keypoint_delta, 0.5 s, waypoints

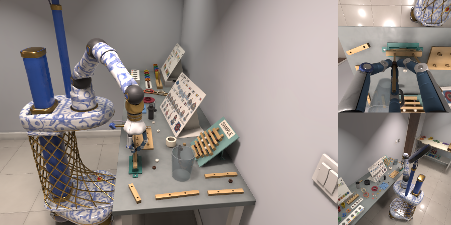R -117 579 789, -1 100 -1, 37 1 93, 12, tips 0 -15 146, 12 7 146, -12 7 146. Base. Camera 701, 2 45 89, 100 -5 0

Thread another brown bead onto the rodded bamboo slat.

R500517500499499495502499504t500498500i501501500m499501500 B500500500
